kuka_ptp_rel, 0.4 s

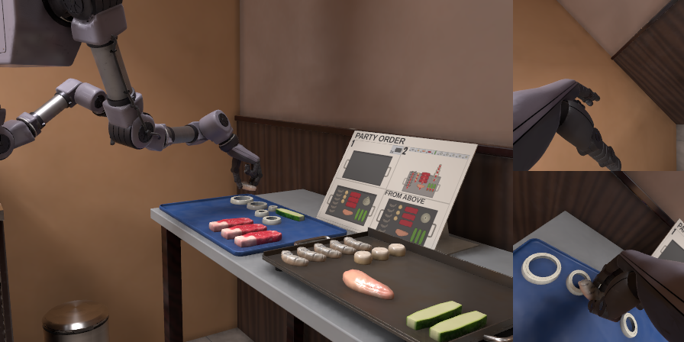R joints 23 -11 65 -37 -61 48, 607 -228 941, 0 0 -100, 81 -59 0, 19, tips 14 28 124, 22 62 125, 5 62 126, -12 42 57, -28 39 52. L joints -3 2 125 157 62 -166, 515 236 1089, 39 28 -88, -86 -23 -46, 96, tips 15 12 123, 26 -105 124, 5 -106 125, -16 -106 122, -40 -102 103. Torso joints 622. Base. Camera -693 -1115 1261, 83 54 -17, 55 -84 0

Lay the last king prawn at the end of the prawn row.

R: PTP_REL {A1 0.09, A2 -0.34, A3 -0.30, A4 -0.27, A5 0.10, A6 0.30}
R: GRIP(4.1)
L: PTP_REL {A1 0.16, A2 0.84, A3 0.03, A4 0.39, A5 0.32, A6 0.33}
SET_base({forward 19.5, left -69.4, turn_left -8.27})
